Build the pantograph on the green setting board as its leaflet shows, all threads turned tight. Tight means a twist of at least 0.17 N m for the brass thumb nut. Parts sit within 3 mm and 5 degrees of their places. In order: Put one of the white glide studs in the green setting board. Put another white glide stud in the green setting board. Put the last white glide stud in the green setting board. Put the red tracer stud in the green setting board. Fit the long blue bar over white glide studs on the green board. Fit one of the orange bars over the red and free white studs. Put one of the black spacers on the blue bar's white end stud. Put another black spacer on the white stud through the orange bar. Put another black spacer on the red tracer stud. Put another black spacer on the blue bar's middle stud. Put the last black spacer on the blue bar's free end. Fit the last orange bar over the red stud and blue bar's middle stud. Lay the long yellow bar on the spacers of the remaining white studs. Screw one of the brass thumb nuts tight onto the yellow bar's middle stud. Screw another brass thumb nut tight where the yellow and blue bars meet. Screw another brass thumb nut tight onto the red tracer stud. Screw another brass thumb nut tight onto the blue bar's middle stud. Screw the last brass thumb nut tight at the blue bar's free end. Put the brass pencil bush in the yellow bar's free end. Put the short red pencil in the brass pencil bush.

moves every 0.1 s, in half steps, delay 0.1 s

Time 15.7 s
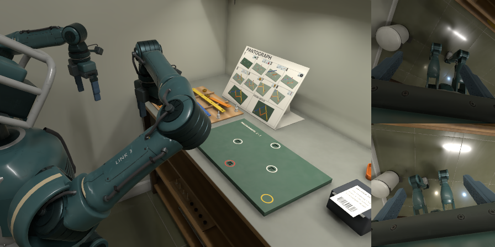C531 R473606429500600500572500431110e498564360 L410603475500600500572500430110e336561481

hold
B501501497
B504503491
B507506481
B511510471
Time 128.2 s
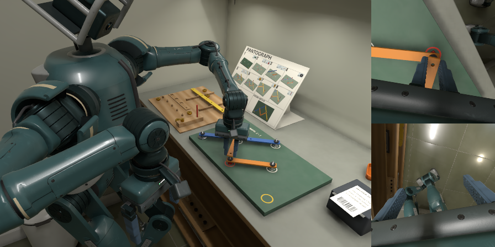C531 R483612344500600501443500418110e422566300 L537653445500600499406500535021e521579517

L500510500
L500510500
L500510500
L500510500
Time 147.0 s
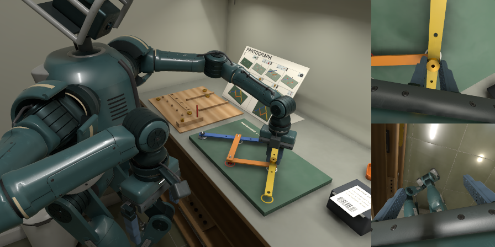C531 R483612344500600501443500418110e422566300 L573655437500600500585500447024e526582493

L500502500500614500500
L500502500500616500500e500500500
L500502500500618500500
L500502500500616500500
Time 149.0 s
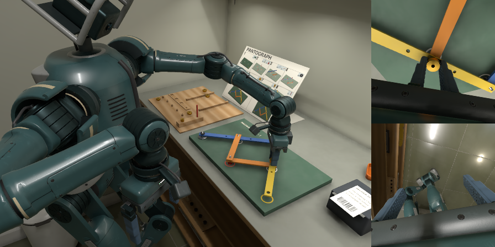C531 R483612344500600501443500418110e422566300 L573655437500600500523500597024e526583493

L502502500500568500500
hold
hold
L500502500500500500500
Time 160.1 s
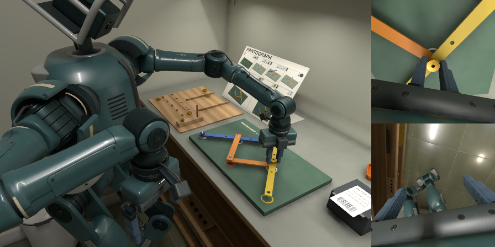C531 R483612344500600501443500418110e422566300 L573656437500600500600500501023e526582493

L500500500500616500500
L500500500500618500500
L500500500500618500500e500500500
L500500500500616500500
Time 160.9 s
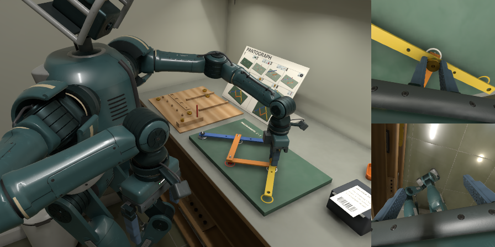C531 R483612344500600501443500418110e422566300 L573656437500600499482499402023e526582493

L500500502500616500500e500500502
L500500502500616500500
L500500502502616498500
L500500500500616498500e500498500
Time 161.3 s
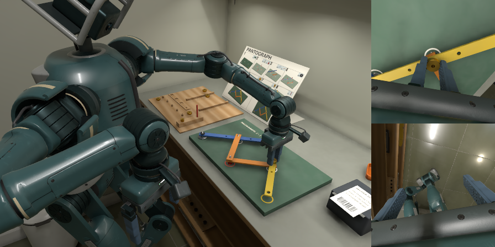C531 R483612344500600501443500418110e422566300 L573656437499600499413499451023e526583493

L500500502500616500500
L502500500500618500500
L502500500500614500500e501498496
L502500500500616498500
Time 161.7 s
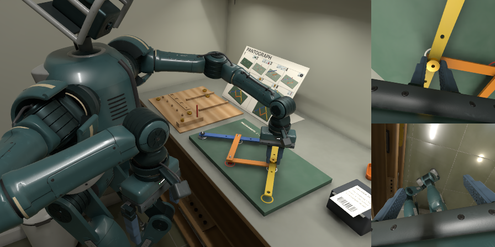C531 R483612344500600501443500418110e422566300 L573656437499600500407499537023e526583493

L500500500500618498500
L500500500500614498500
L502500500500616500500e500498498
L502500500500618500500
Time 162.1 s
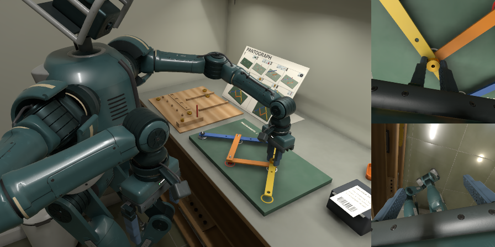C531 R483612344500600501443500418110e422566300 L573656437499600500478500598023e526583493

L502500500500618500500
L500500500498608498500e502496502
L500500500498568498500
L500500500500524500500
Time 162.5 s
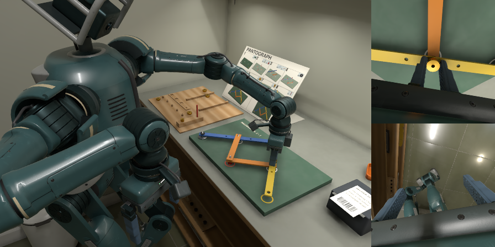C531 R483612344500600501443500418110e422566300 L573656437499600500551500586023e526583493

hold
hold
L500500500500500500510
hold
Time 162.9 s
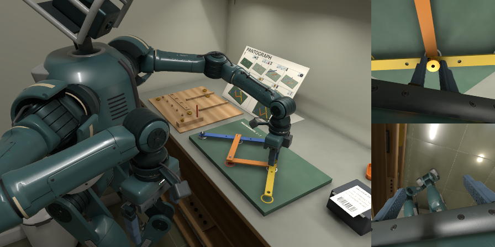C531 R483612344500600501443500418110e422566300 L573656437499600500560500580023e526583493

hold
hold
L500500500500492500500
L500500500500452500500
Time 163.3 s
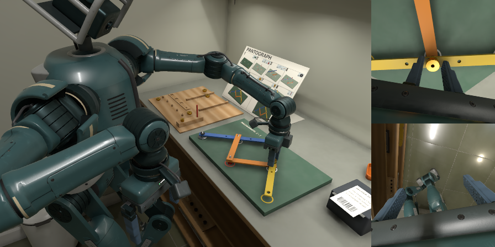C531 R483612344500600501443500418110e422566300 L573656437499600500560500580033e526583493

L500500500500408500500
L500500500500388500500e500498502
L500500500500382500500
L500500500500384500500
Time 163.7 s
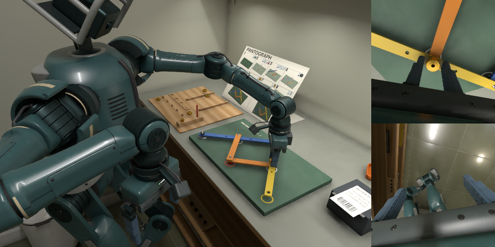C531 R483612344500600501443500418110e422566300 L573656437499600500506500600033e526583493

L500500500500386500500e503496496
L500500500502386500500
L500498500500384500500
L500502500500384500500
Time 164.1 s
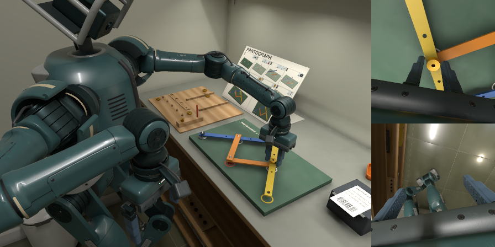C531 R483612344500600501443500418110e422566300 L573656437500600500427500568033e526582493

L500500500500384500500e500496500
L500500500500386500500
L500498500500384500500
L500502502500384502500e500498500
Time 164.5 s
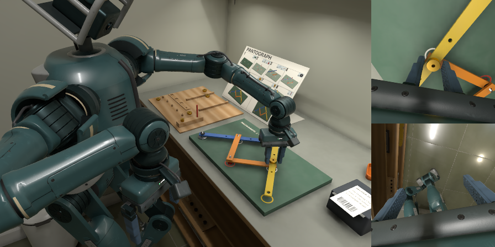C531 R483612344500600501443500418110e422566300 L574656437500600500401500488033e526582493

L500500500500384500500
L500500498500384500500
L500500500500386500500e500496498
L500500502500384500500
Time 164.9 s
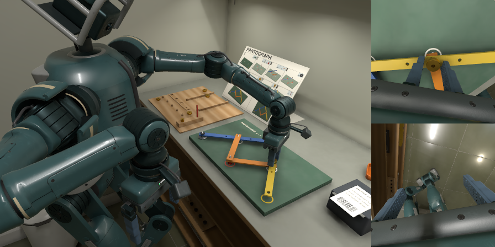C531 R483612344500600501443500418110e422566300 L573656437500600500446500416033e526583493

L500500500500382500500
L500502500500384502500
L500500500500384500500e500496500
L500500500500384500500
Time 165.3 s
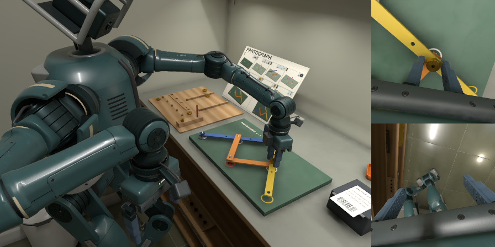C531 R483612344500600501443500418110e422566300 L574656437499600500542500409033e526582493

L500498500500386500500
L500500500500386500500e500494500
L500500500500386500500
L500500498500386500500
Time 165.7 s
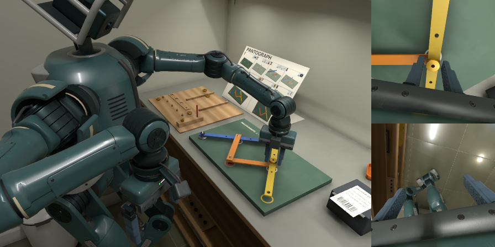C531 R483612344500600501443500418110e422566300 L573656437500600500593500464033e526582493

L500500500500392500466
L500500500500432500500e500494500
L500500500500478500500
hold
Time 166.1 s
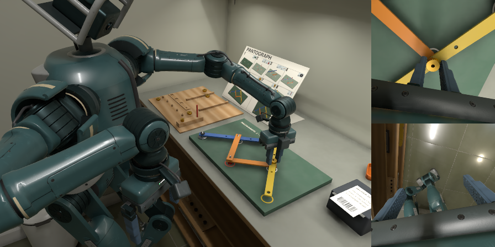C531 R483612344500600501443500418110e422566300 L573656437500600500594500534024e526581493

L500500500500508500500
L500500500500550500500
L500500500500592500500
L500500500500612500500e500500500
